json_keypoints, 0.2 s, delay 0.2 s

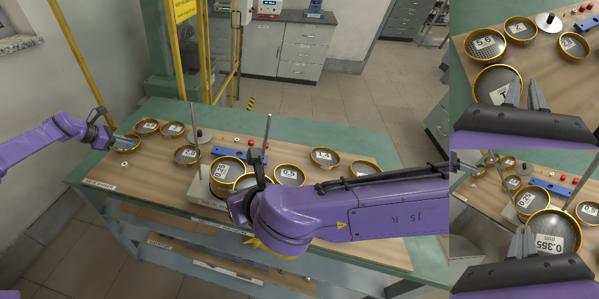R 403 35 1026, 59 38 -71, 55 -83 1, 5. L 634 471 914, 50 -50 -71, -70 -71 0, 20. Base. Camera 131 15 1434, 71 12 -69, 17 -99 0
{"right": {"points": [332.6, -10.6, 1111.1, 396.5, 45.8, 1025.7, 410.2, 25.1, 1025.9]}, "left": {"points": [573.7, 531.2, 998.7, 619.9, 457.0, 914.1, 648.0, 485.3, 914.0]}, "base": [0.0, 0.0, 0.000]}

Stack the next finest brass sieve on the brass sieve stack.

{"right": {"points": [399.9, 64.6, 1115.1, 464.9, 120.0, 1030.2, 476.1, 103.3, 1030.2]}, "left": {"points": [573.9, 531.0, 998.7, 620.1, 456.8, 914.2, 648.2, 485.1, 914.1]}}
